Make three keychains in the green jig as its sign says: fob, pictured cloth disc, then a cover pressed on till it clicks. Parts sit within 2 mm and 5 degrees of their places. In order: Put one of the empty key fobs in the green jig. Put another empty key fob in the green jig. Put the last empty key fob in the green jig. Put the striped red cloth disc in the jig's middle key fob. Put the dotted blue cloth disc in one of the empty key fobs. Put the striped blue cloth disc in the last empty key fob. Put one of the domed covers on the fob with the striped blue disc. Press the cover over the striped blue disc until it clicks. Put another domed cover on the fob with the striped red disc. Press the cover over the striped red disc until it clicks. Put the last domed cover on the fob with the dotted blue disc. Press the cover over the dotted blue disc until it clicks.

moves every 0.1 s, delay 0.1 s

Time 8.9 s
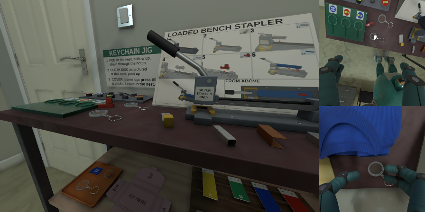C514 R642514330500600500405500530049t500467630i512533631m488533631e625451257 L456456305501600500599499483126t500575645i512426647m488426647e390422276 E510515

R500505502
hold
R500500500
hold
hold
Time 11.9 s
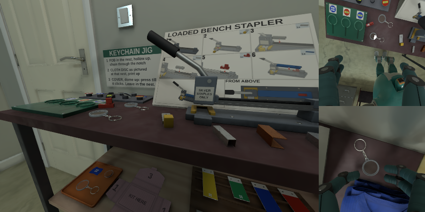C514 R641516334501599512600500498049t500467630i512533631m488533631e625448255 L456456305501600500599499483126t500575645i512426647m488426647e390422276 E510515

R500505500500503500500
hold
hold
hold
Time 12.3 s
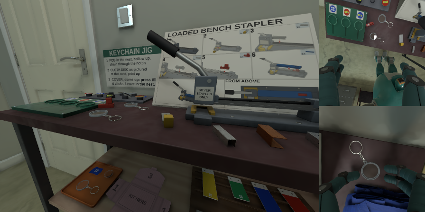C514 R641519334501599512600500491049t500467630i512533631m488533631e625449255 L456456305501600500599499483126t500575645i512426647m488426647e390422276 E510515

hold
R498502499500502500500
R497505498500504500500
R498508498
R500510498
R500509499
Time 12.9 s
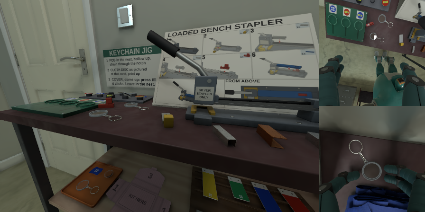C514 R640521334502599512599500487049t500467630i512533631m488533631e626449255 L456456305501600500599499483126t500575645i512426647m488426647e390422276 E510515

R500506500
R499504501
hold
hold
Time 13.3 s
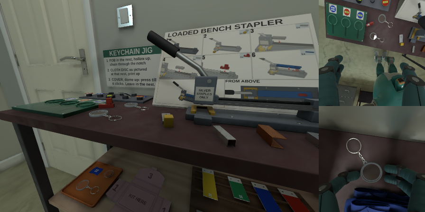C514 R640523334502599512599500487049t500467630i512533631m488533630e626450255 L455456305501600500599499483126t500575645i512426647m488426647e390422276 E510515

R500500500t500499501m500500502
R500498500
R500498500m500500502
hold
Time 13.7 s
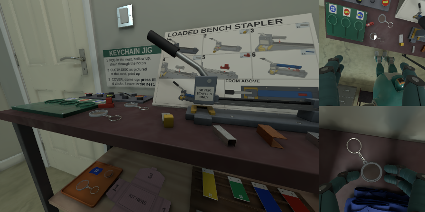C514 R640522333502599512599500487049t500466631i512533631m488533632e626450255 L456456305501600500599499483126t500575645i512426647m488426647e390422276 E510515

hold
hold
Rt500504499i500496499m500496499
Rt500505498i500495499
Rt500504499
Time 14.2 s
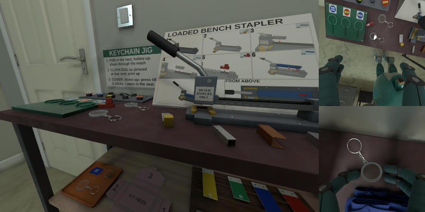C514 R640522333502599512599500487046t500468630i512531631m488531632e626450255 L456456305501600500599499483126t500575645i512426647m488426647e390422276 E510515

Ri500495500m500498499
Rt500503500i500499500m500498499
Rt500506498i500497499m500496498
Rt500501500i500499500m500499500
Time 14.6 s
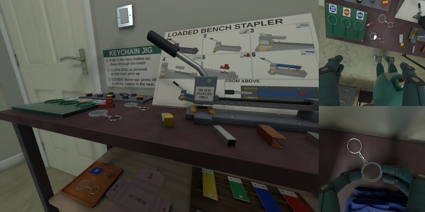C514 R640522333502599512599500487039t500472630i512527631m488528631e626450254 L456456305501600500599499483126t500575645i512426647m488426647e390422276 E510515

Rt500504499i500495499m500497499
Rt500507497i500492497m500494498
Rt500509496i500491496m500493497
Ri500490497m500493498
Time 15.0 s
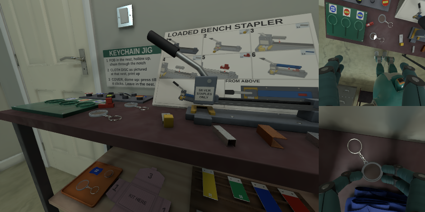C514 R640522333502599512599500487037t500473629i512527631m488526630e626450255 L456456305501600500599499483126t500575645i512426647m488426647e390422276 E510515

Rt500508497
Ri500491497m500494498
R500500501t500507497
Ri500492497m500495498
Rt500506497
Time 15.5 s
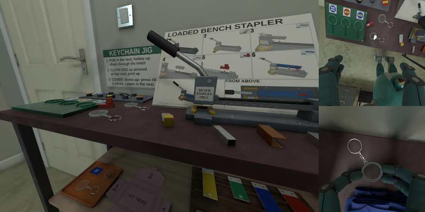C514 R640522334502599512599500487037t500473630i512527631m488526630e626450255 L456456305501600500599499483126t500575645i512426647m488426647e390422276 E510515

R500499500i500493497
R500494499t500505498m500496499
R500487500
R500476500
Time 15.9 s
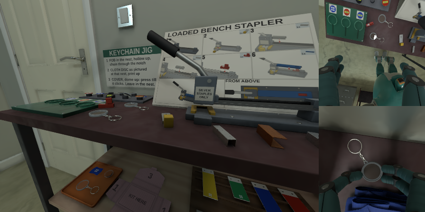C514 R640521334502599512599500487037t500472630i512527631m488526630e626449254 L456456305501600500599499483126t500575645i512426647m488426647e390422276 E510515

R500467500i500494498
R499462500m500497499e496484498
R496462497500497500500
R485466488499486500500
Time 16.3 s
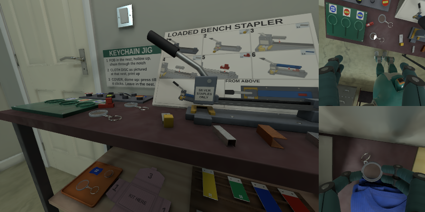C514 R640509333502599512599500487037t500472630i512527631m488526630e625445253 L456456305501600500599499483126t500575645i512426647m488426647e390422276 E510515

R475474477498475500500
R467479470499467500500
R464483468499464500500
R461484468499463500500
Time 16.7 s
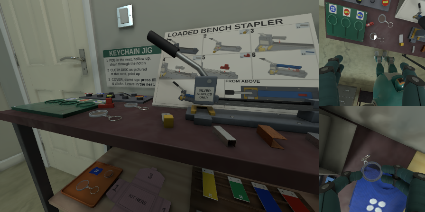C514 R631497325498599512598499520037t500472630i512527631m488526630e628440243 L456456305501600500599499483126t500575645i512426647m488426647e390422276 E510515

R460484469499463500500
R459484470499463500500e504496480
R458483471499463500500e502495485
R457482472499463500500e500494490
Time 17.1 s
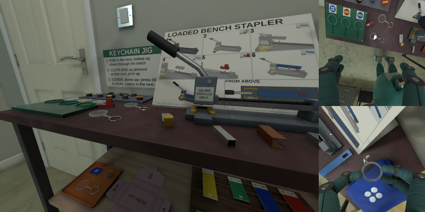C514 R614490311494599509573498568037t500472630i512527631m488526630e631439233 L456456305501600500599499483126t500575645i512426647m488426647e390422276 E510515

R457482473498464501500
R457482474498465501500
R458483476499466501500
R459483477499466501500
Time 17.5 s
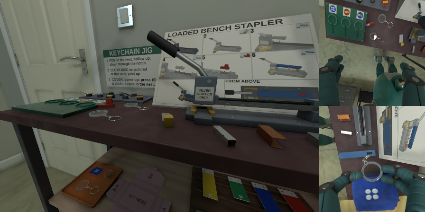C514 R595482299491600504528499596037t500472630i512527631m488526630e631437230 L456456305501600500599499483126t500575645i512426647m488426647e390422276 E510515

R460483477499467501500t500505498
R464485479499471501500
R469487482499475501500
R475489486499480502500
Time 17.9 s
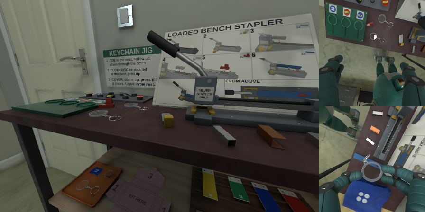C514 R579475289491600499480499598037t500472630i512527631m488526630e629433232 L455456305501600500599499483126t500575645i512426647m488426647e390422276 E510515

R481492489499485502500
R487494493500490501500
R492497496500494501500
R496498498500497501500
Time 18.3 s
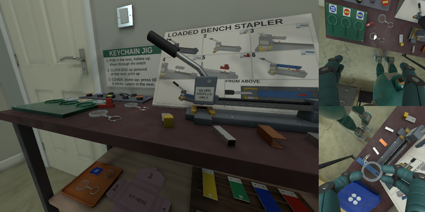C514 R570471283490599496457499590037t500472630i512527631m488526630e627431235 L456456305501600500599499483126t500575645i512426647m488426647e390422276 E510515

hold
hold
hold
hold
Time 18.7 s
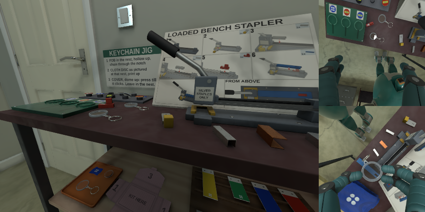C514 R569471283489599496454499589037t500472630i512527631m488526630e627431235 L456456305501600500599499483126t500575645i512426647m488426647e390422276 E510515

hold
hold
B500501500
B500503501
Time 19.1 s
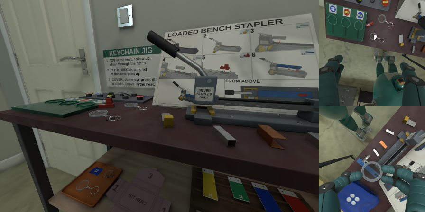C514 R569471283489599496455499589037t500472630i512527631m488526630e627431235 L456456305501600500599499483126t500575645i512426647m488426647e390422276 E510515

B501505501
B502508502
B502510502
B502512503
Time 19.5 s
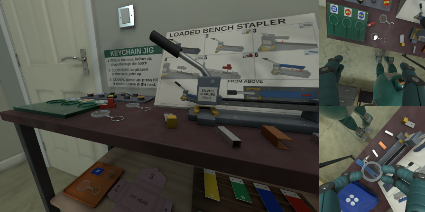C514 R569471283489599496455499589037t500472630i512527631m488526630e627431236 L455456305501600500599499483126t500575645i512426647m488426647e390422276 E510515

R500500500 B502514504
Re499497498 B503517505
B503519505
B504521505
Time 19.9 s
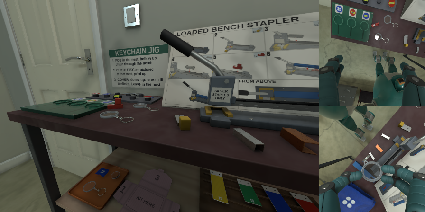C514 R568470284489599496454499589037t500472630i512527631m488526630e626429237 L454455305501600500599499484126t500575645i512426647m488426647e389421276 E510515

B504523505
B504525506
B504526507
B505528507
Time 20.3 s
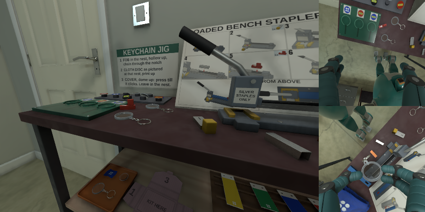C515 R570471284489599496455499589037t500472630i512527631m488526630e628430236 L457456306501600500599499483126t500575645i512426647m488426647e391421278 E510515

B505530507
B505532508
B506533509
B506534509
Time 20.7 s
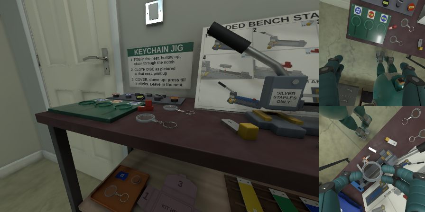C515 R567471284489599496455499589037t500472630i512527631m488526630e625430235 L454456306501600500598499483126t500575645i512426647m488426647e388421278 E510515

B506535509
B506537509
B506538509
B506539510
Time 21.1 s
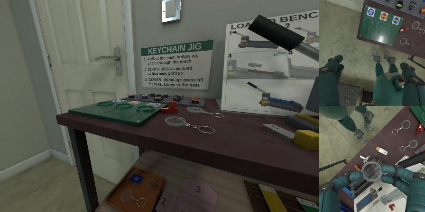C515 R564468280489599496454499589037t500472630i512527631m488526630e622427232 L450453301501600500599499484126t500575645i512426647m488426647e385419272 E510515

B507539510
B507540510
B507540510
B507541510
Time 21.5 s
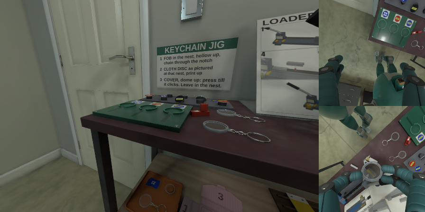C514 R567471282489599496454499589037t500472630i512527631m488526630e625430234 L453456304501600500599499483126t500575645i512426647m488426647e388421275 E510515

B507541510
B506541510
B506541511
B507540511
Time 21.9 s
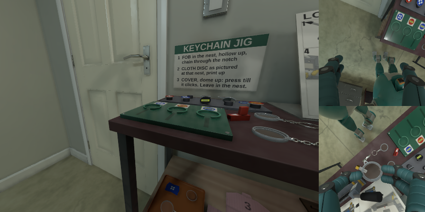C514 R567470282489599496455499589037t500472630i512527631m488526630e625429233 L453455304501600500598499483126t500575645i512426647m488426647e388421275 E510515

B507540510
B507540510
B506539510
B506538510
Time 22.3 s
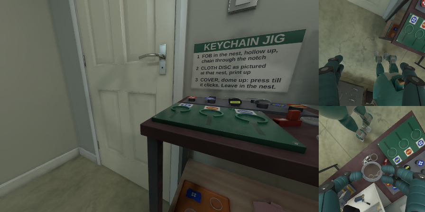C515 R569468284489599496454499589037t500472630i512527631m488526630e627427236 L456453306501600500599499484126t500575645i512426647m488426647e390419276 E510515

B506537509
B506537509
B506535509
B506534509
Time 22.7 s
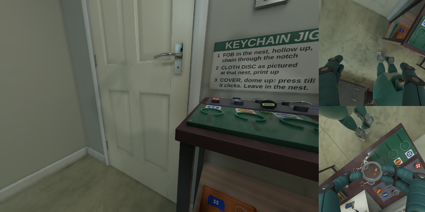C515 R562468280489599496455499589037t500472630i512527631m488526630e620428232 L449453302501600500599499483126t500575645i512426647m488426647e383419273 E510515

B506533508
B505532508
B505530507
B505528507
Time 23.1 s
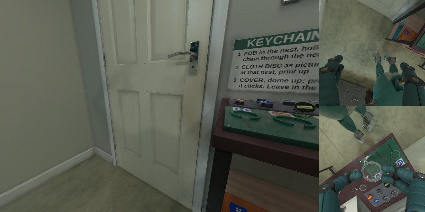C513 R571469286489599496454499589037t500472630i512527631m488526630e629429238 L457455308501600500599499483126t500575645i512426647m488426647e392420279 E510515

B505526507
B504524506
B504522505
B503520505
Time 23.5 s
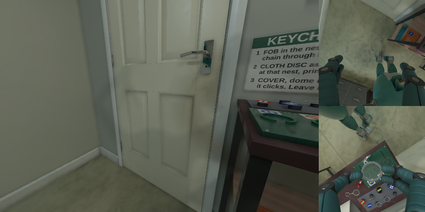C515 R569471282489599496454499589037t500472630i512527631m488526630e627430234 L455456303501600500599499484126t500575645i512426647m488426647e390422273 E510515

B503518505
B503516504
B503514504
B502512503
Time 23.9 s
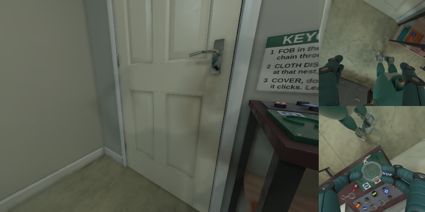C515 R568470282489599496455499589037t500472630i512527631m488526630e626429233 L454455304501600500599499483126t500575645i512426647m488426647e389420275 E510515

B501510502
B501507502
B501505501
hold
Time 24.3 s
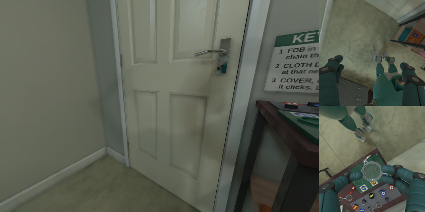C515 R566472283489599496454499589037t500472630i512527631m488526630e624431235 L452457305501600500599499484126t500575645i512426647m488426647e387423276 E510515

hold
hold
R500507499
R500515500
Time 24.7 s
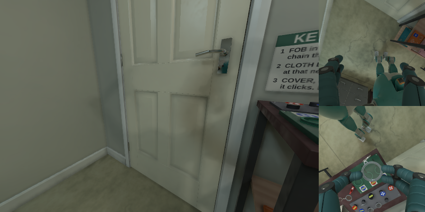C515 R566472283489599496454499589037t500472630i512527631m488526630e624431235 L453457305501600500599499483126t500575645i512426647m488426647e387423276 E510515

R500529500
R500541500
R500550499
R501552500
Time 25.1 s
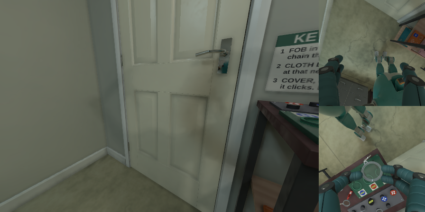C515 R566484283489599496454499589037t500472630i512527631m488526630e626435235 L452457305501600500599499483126t500575645i512426647m488426647e387423276 E510515

R502549502e503509503
R504543505
R506534509
R509527513
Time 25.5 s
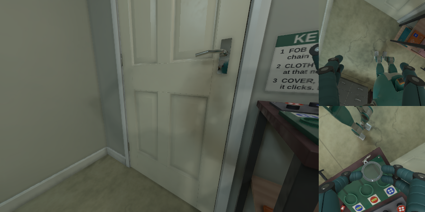C515 R566501280489599496455499589037t500472630i512527631m488526630e626435232 L451453302501600500598499483126t500575645i512426647m488426647e386419273 E510515

R511521517
R512518519
R513515519
R513512518
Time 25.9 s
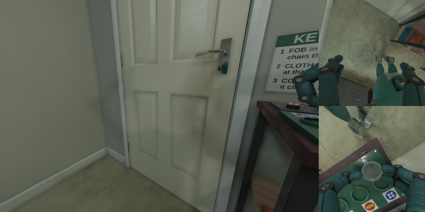C515 R570511287489599496455499589037t500472630i512527631m488526630e626439235 L451454302501600500598499483126t500575645i512426647m488426647e386419273 E510515

R512508517
R510506516
R508504513
R506503509
